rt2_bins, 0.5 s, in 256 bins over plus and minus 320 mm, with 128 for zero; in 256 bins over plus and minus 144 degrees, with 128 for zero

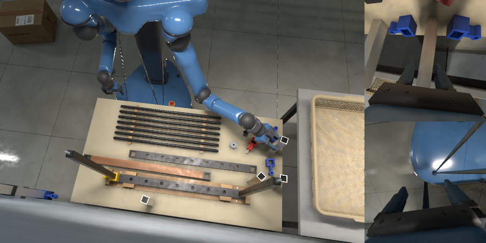R 141 -210 482, -7 0 -100, -8 100 0, 94. L 425 751 740, 23 79 -57, -96 28 0, 47. Base. Camera 816 352 2010, -33 -6 -94, -14 99 -2

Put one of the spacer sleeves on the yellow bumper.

0 128 128 128 128 128 128 0 128 128 128 128 128 128 255 128 128 128
